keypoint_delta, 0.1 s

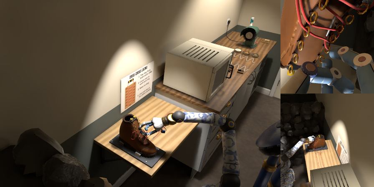R 57 1050 1198, -89 46 1, -15 -28 -95, 20, tips 0 28 101, 11 7 147, -11 6 147. Base. Camera 2038, 3 54 84, 100 -5 0

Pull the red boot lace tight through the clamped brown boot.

R500500500501502505499499495t500499498i504502500m496503500 B500500500
